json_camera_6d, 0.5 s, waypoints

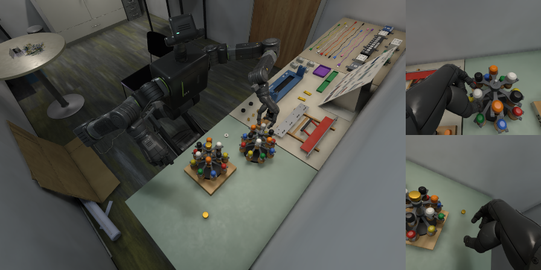R -133 86 743, 21 48 85, 60 62 -51, 19, tips 16 23 124, 15 71 125, 7 43 74, -10 40 66, -21 39 59. L 296 -52 939, -20 85 49, -87 -38 31, 19, tips 16 -23 124, 16 -71 126, 6 -43 71, -10 -41 61, -21 -40 56. Base. Camera 913, -6 -60 -80
{"right": {"position": [-0.133, 0.086, 0.743], "rotation": [0.772, -0.616, 0.156, 0.598, 0.622, -0.506], "gripper": 0.019, "thumb": [0.016, 0.023, 0.124], "index": [0.015, 0.071, 0.125], "middle": [0.007, 0.043, 0.074], "ring": [-0.010, 0.040, 0.066], "little": [-0.021, 0.039, 0.059]}, "left": {"position": [0.296, -0.052, 0.939], "rotation": [-0.449, 0.360, -0.818, -0.871, -0.383, 0.309], "gripper": 0.019, "thumb": [0.016, -0.023, 0.124], "index": [0.016, -0.071, 0.126], "middle": [0.006, -0.043, 0.071], "ring": [-0.010, -0.041, 0.061], "little": [-0.021, -0.040, 0.056]}, "base": [0.000, 0.000, 0.000]}

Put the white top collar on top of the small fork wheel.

{"right": {"position": [-0.133, 0.086, 0.743], "rotation": [0.772, -0.616, 0.155, 0.598, 0.622, -0.506], "gripper": 0.019, "thumb": [0.015, 0.023, 0.124], "index": [0.015, 0.071, 0.125], "middle": [0.006, 0.043, 0.074], "ring": [-0.010, 0.040, 0.066], "little": [-0.021, 0.039, 0.059]}, "left": {"position": [0.265, -0.083, 0.977], "rotation": [-0.481, 0.456, -0.749, -0.870, -0.357, 0.341], "gripper": 0.020, "thumb": [0.015, -0.022, 0.124], "index": [0.015, -0.071, 0.126], "middle": [0.006, -0.043, 0.074], "ring": [-0.010, -0.041, 0.065], "little": [-0.021, -0.039, 0.059]}, "base": [0.000, 0.000, 0.000]}
